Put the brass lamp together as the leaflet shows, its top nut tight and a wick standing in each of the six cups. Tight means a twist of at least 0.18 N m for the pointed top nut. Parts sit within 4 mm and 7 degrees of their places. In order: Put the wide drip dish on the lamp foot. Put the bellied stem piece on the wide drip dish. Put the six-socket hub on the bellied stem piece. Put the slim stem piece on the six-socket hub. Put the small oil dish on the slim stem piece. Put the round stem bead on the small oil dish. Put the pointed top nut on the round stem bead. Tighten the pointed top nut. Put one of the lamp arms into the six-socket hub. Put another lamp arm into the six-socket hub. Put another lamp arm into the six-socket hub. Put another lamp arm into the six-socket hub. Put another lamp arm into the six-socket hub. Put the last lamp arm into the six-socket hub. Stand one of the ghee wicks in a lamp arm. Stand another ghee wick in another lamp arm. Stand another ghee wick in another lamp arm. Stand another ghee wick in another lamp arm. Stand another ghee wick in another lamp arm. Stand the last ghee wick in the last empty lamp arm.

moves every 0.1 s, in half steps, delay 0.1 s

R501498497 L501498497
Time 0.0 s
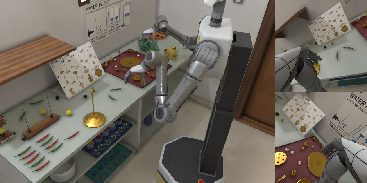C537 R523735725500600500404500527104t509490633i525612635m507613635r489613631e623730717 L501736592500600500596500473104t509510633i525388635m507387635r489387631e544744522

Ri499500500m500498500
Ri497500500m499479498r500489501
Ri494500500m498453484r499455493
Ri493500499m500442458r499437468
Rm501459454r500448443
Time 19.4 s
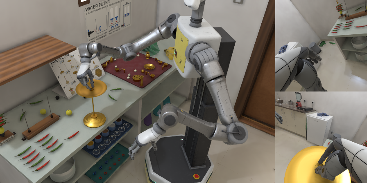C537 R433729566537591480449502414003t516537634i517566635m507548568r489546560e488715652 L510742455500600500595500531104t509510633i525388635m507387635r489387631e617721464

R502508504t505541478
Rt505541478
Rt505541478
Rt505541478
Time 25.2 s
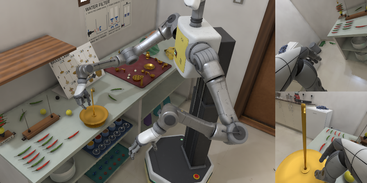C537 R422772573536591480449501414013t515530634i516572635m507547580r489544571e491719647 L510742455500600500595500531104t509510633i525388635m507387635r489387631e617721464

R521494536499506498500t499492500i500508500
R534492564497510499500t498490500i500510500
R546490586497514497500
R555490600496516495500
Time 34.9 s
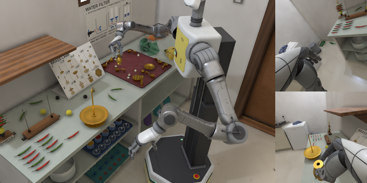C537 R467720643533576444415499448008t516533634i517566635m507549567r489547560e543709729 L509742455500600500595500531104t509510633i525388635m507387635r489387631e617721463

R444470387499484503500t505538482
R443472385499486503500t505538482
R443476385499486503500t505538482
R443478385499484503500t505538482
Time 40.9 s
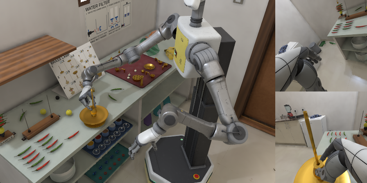C537 R431771567550574455436497423008t516534633i517566635m507549567r489547560e495723656 L510742455500600500595500531104t509510633i525388635m507387635r489387631e617721464

Rt503537482
R502496504t503538482
Rt503538482
Rt503537482
Rt503538482
R501498502t502533486i506466483
Rt500514496i502485495
Rt500500499i500501500
Rt500499500
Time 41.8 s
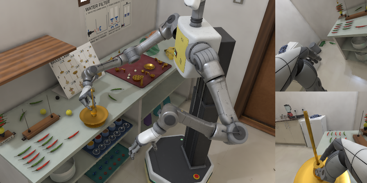C537 R431771567550574456436497423008t516533633i517567635m507549567r489547560e495723656 L510742455500600500595500531104t509510633i525388635m507387635r489387631e617721464

Ri500501500
Rt500499500
Rt500499500i500502500
Rt499495500i500506500m500500502r500499502
Rt499491500i500510499m500499506r500497506
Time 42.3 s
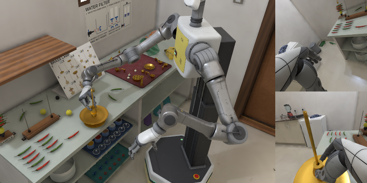C537 R431771567550574456436498423012t515530634i517569636m507549567r489547560e495723656 L510742455500600500595500531104t509510633i525388635m507387635r489387631e617721464

R503498503m500499506r500497507
Rt499496500i499504500m500500506r500498507
Rm499500506r500500506
Rm499499506r500500504
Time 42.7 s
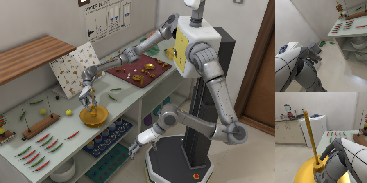C537 R431771567550574456436498423025t514522634i516579635m507548575r489543568e495723656 L510742455500600500595500531104t509510633i525388635m507387635r489387631e617721464

hold
Rm500500502
Rm500500501
hold
R501496502t500499500i500502500
R489490514t499495500i500505500
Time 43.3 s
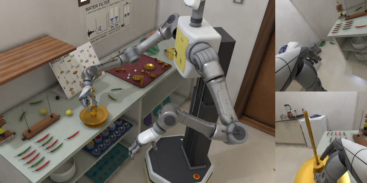C537 R431771567550574456436498423025t514522634i516579635m506547580r489543571e495723656 L510742455500600500595500531104t509510633i525388635m507387635r489387631e617721464

R474480530t499492500i500508500
R474474554501496502500t498490500i500510500
R488472578501492502500t498489500i500511500
R520476592501486502500t498489500i500511500
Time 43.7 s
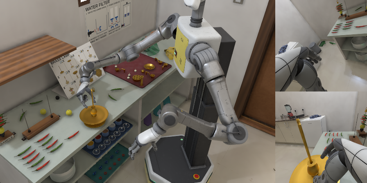C537 R426767576550575457438497422038t512513634i516589635m506547580r489543571e492720658 L509742455500600500595500531104t509510633i525388635m507387635r489387631e617721464

R554484598503482503500t498489500i500511500
R573492601503478503500t498489500i500511500
R577494601503476501500t499492500i500508500
R577498599503478501500
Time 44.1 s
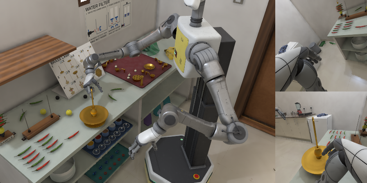C537 R438764598553577466449498414060t510499634i516604636m506547580r489543571e498721676 L510742455500600500595500531104t509510633i525388635m507387635r489387631e617721464

R575502600503478501500
R577504599503476501500
R577504599503476501500
R577506601503476501500e543482570
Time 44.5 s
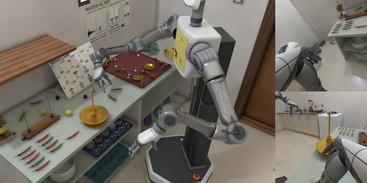C537 R454765620556580477463499407064t510496634i516606636m506547580r489543571e509722694 L510742455500600500595500531104t509510633i525388635m507387635r489387631e617721464

R577508601503476501500
R577512599503478501500
R577514599503478501500
R577516599503478501500
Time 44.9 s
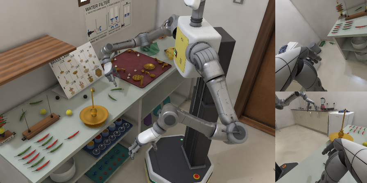C537 R470767642556582488479500402064t510496634i516606636m506547580r489543571e520718710 L510742455500600500595500531104t509510633i525388635m507387635r489387631e617721464

R576518597501478502500
R576520597501476502500
R577522599503476501500
R576522597501478502500
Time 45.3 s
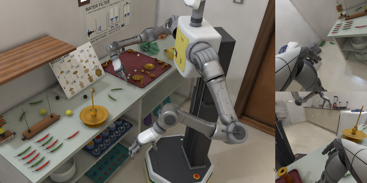C537 R488772667555583499498501400064t510496634i516606636m506547580r489543571e536711725 L510742455500600500595500531104t509510633i525388635m507387635r489387631e617721464

R575526595502478504500
R569534587503480503500
R559542576503482501500
R540544550501488502500
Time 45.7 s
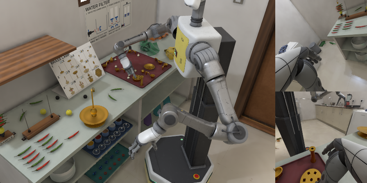C537 R501778685553585507511502401064t510496634i516606636m506547580r489543571e545707730 L510742455500600500595500531104t509510633i525388635m507387635r489387631e617721464

R519542522
R507528506
hold
R502500499
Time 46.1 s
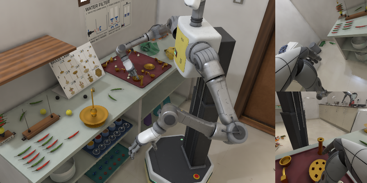C537 R505786689552585509514502401064t510496634i516606636m506547580r489543571e548709730 L509742455500600500595500531104t509510633i525388635m507387635r489387631e617721463

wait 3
R502500499
R501500497
R501500497
hold
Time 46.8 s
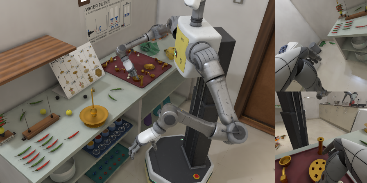C537 R504786689552585509514502401064t510496634i516606636m506547580r489543571e548709730 L510742455500600500595500531104t509510633i525388635m507387635r489387631e617721464

hold
R502512499t500501500
R504526498t501504500i500496500
R504528498t501505500
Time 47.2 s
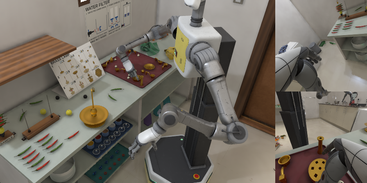C537 R505788689552585509514502401063t510497634i516606636m506547580r489543571e547710730 L510742455500600500595500531104t509510633i525388635m507387635r489387631e617721464

R502524499t501504500i500496500
R502514499500498500500t501505500i500496500
Rt501505500i500496500
R503498501500500500500t501505500i500496500
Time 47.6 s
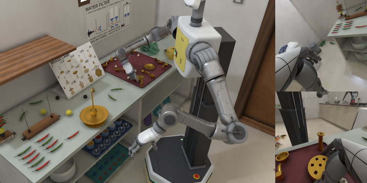C537 R505793689552585509515502401054t511503634i516600636m506547580r489543571e547713727 L510742455500600500595500531104t509510633i525388635m507387635r489387631e617721464

Rt501505500i500496500
Rt501505500i500496500
Rt501505500i500496500
Rt500499500i500496500
Rt500499500i500496500
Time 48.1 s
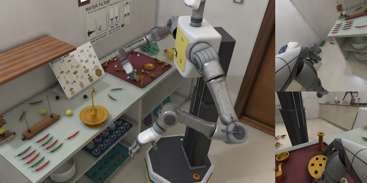C537 R505792689552585509515502401046t512508634i516592636m506547580r489543571e547713728 L510742455500600500595500531104t509510633i525388635m507387635r489387631e617721464

Rt500508500i500494500
Rt502526498i502477498m500500497r500500498
Rt504542492i504462492r500500497
Rt504546489i504457489m500500496r500500497
R502494499t504546488i504456488m500500497r500500497
R501472497t504546488m500500497r500500497
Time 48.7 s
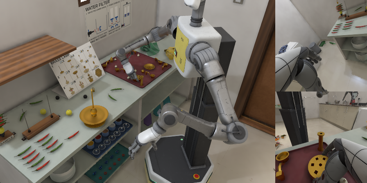C537 R505792689552585509515502401042t512511634i516591635m506547576r489543568e547713728 L510742455500600500595500531104t509510633i525388635m507387635r489387631e617721464

R497446493500502500500t504545488m501500497r500500497
R486424480500510500500t504545488i506455488m501500497r500501497
R475410461500518500500t504545488m500500497r500501497
R463410438500526500500t504545488m500500497r500501497
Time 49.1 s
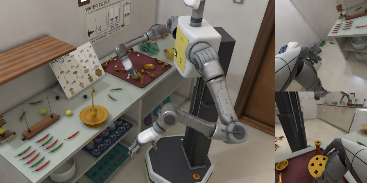C537 R503780686552585507510502400042t512511634i517592636m507547572r489544564e547708731 L510742455500600500595500531104t509510633i525388635m507387635r489387631e617721464

R453418422499532498500t504544489m500500497
R448422416499536498500t503544489m500501498r500501498
R447422414498538501500t504545489m500501498
R448424412498540501500t504545488m500501499r500502499
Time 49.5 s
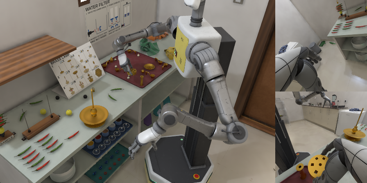C537 R492763668553585495486503401042t512511634i519591636m507547569r489545561e544705732 L509742455500600500595500531104t509510633i525388635m507387635r489387631e617721464

R448428412498540501500t504545488m500501499
R447430410498540501500t504545488
R445432409498540501500t504545488
R443434405498540501500t504545488
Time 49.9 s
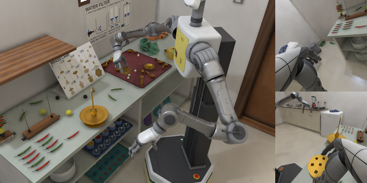C537 R480748648549585480457503410043t512511634i519592636m507549568r489547560e539705730 L510742455500600500595500531104t509510633i525388635m507387635r489387631e617721464

R445438404499542503500t505545488
R444442402499542503500t505545488
R444444402497542503500t505545488
R443448401497544503500t505545488e445540437
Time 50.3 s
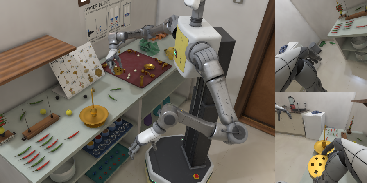C537 R468736626541585466432504427043t512511634i519592636m507549568r489547560e528708723 L510742455500600500595500531104t509510633i525388635m507387635r489387631e617721464

R442452399499544503500t505545488e440546422
R441456397499544503500t505545489
R442460394499546503500t506545488
R442466393499546503500t506545488
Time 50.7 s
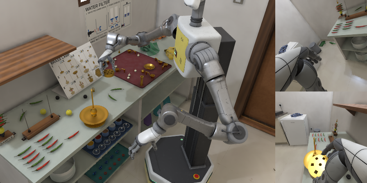C537 R454727604528585455412504452043t512511634i519592636m507549568r489547560e515716707 L509742455500600500595500531104t509510633i525388635m507387635r489387631e617721464

R442472393499544503500t506545488
R443480396500540504500t506545488
R447488403500534504500t506545488
R454498415499522503500t506545488
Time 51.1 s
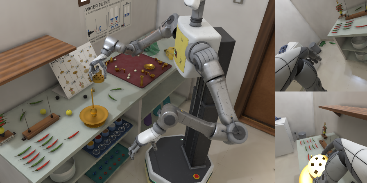C537 R441723580513585448402503481043t512511634i519592636m507549568r489547560e502722682 L509742455500600500595500531104t509510633i525388635m507387635r489387631e617721464

R461506430t506545488
R475514454t507545488
R488520479t507545488
R497512495t507545488
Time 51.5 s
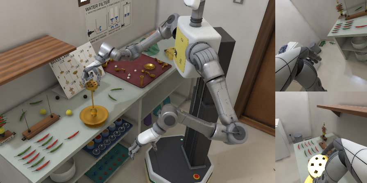C537 R433726567509585448401503488043t512511634i519592636m507549568r489547560e496723665 L509742454500600500595500531104t509510633i525388635m507387635r489387631e617721464

Rt507545488
hold
hold
R503496503503504501500
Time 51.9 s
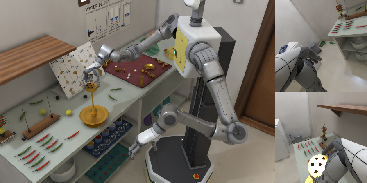C537 R433727566509585447401502488043t512511634i519592636m507549568r489547560e497724664 L510742455500600500595500531104t509510633i525388635m507387635r489387631e617721464

R503498503504508500500
R503498503504506500500
R502498504
R502498504
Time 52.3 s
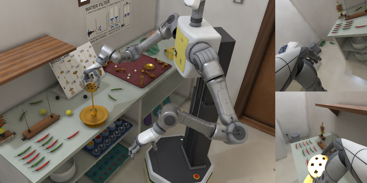C537 R433728566507586449400503492043t512511634i519592636m507549568r489547560e497724663 L510742455500600500595500531104t509510633i525388635m507387635r489387631e617721464

R503500505
R502502504
R502506504
R503508503
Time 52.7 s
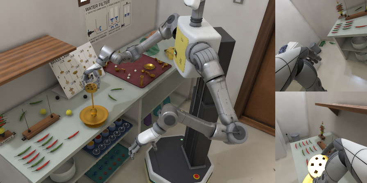C537 R433729566507586450400503492043t512511634i519592636m507549568r489547560e497724663 L510742455500600500595500531104t509510633i525388635m507387635r489387631e617721464

R503508503
R503504503
hold
R502494504
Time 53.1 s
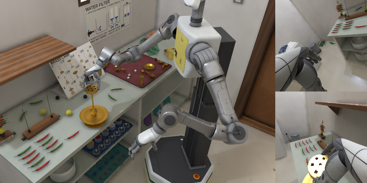C537 R433732566507586450400503492043t512511634i519592636m507549568r489547560e498726663 L510742455500600500595500531104t509510633i525388635m507387635r489387631e617721464

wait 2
Rt510545488i502455488
R504492505t510545488
Rt510545488
Rt510545488
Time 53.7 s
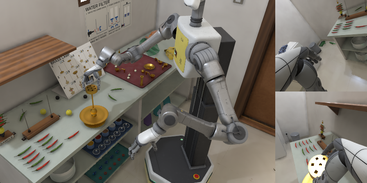C537 R433732566506586450400503492043t512511634i517592636m507549568r489547560e498726663 L510742455500600500595500531104t509510633i525388635m507387635r489387631e617721464

Rt510545488
Rt510545488
Rt510545488
R503506505t510545488
R503526505t510545488
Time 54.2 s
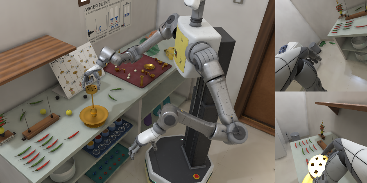C537 R433732567506586449400502492043t512511634i517592636m507549568r489547560e499726664 L510742455500600500595500531104t509510633i525388635m507387635r489387631e617721464

R503546503500498500500t510545488
R502556504t510544488
R502556504t510544488
R503556503t510544488
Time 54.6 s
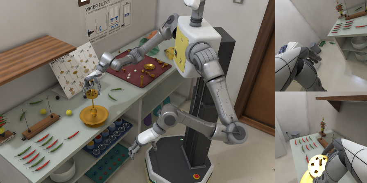C537 R433743567507586450400503491042t512512634i517592636m507549568r489547560e502729664 L509742455500600500595500531104t509510633i525388635m507387635r489387631e617721464

R503556503t510544488e519516502
R502556504500498500500t510544488
R502552504t510544488
R503550503t510544488
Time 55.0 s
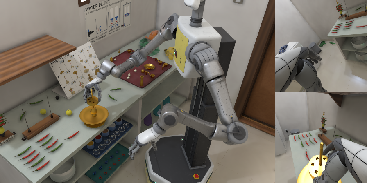C537 R433756566508586450401503490042t512512634i517592635m507549568r489547560e507733664 L510742455500600500595500531104t509510633i525388635m507387635r489387631e617721464

R503540503499500503500t510544488
R503524503t510544488
R502510504t510544488
Rt510544488
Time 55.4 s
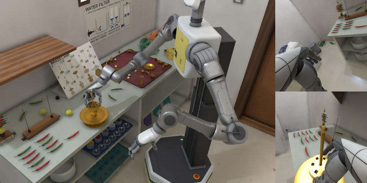C537 R433765566507586450401502490042t512512634i517592635m507549568r489547560e510736664 L510742455500600500595500531104t509510633i525388635m507387635r489387631e617721464

Rt510544488
Rt510544488
Rt510544488
R503498501t505523497i500476497
Rt500501500i500499500
Rt500499500i500501500
hold
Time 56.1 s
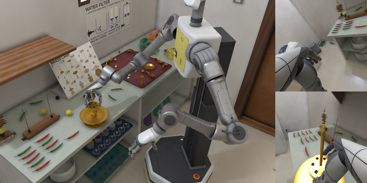C537 R433765566507586449401502490044t512511634i516593635m507549568r489547560e511736663 L510742455500600500595500531104t509510633i525388635m507387635r489387631e617721464

R502500504i501500500
Rt500500499i501500500
Rt499496500i500504500m500500501
Rt499490500i500509500m500499506r500498505
Rt498490500i499510500
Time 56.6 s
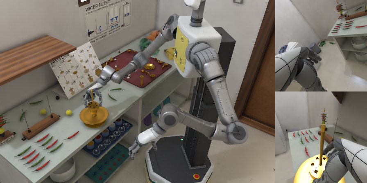C537 R433765566507586450401502490050t511507634i517597635m507549568r489547560e511736663 L510742455500600500595500531104t509510633i525388635m507387635r489387631e617721464

Rt499495500i499505500m500500506r500499506
Ri500499500m500500506r500499506
Rt500501500i500497500m500499506r500499505
R502488508r500499504
